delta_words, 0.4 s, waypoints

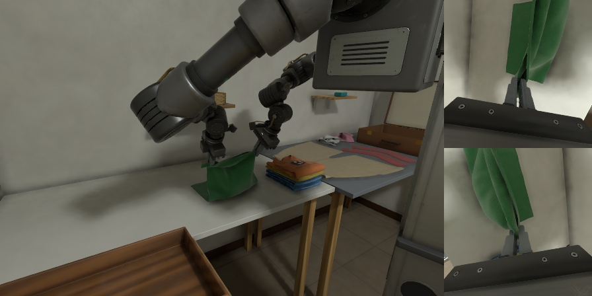R 146 309 944, -36 86 37, -41 -50 77, 6. L -41 309 840, -11 86 50, 41 50 -76, 6. Base. Camera 1234, 0 29 96, 100 0 0

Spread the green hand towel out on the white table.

R down 39 tipaway 0 close 1 L down 39 tipaway 0 open 1 B500500500
